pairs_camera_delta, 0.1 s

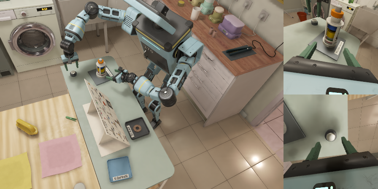R -530 -205 1588, -10 62 78, -88 31 -37, 68. L -224 -153 1572, -79 -22 58, 58 -59 56, 88. Base. Camera 1241, 11 -62 -78

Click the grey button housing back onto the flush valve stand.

R: position x=+0 y=+2 z=+2 rotation rx=+0.0 ry=-0.1 rz=+0.1 | L: position x=+0 y=+0 z=+0 | base forward=+0 left=+0 turn_left=+0.0
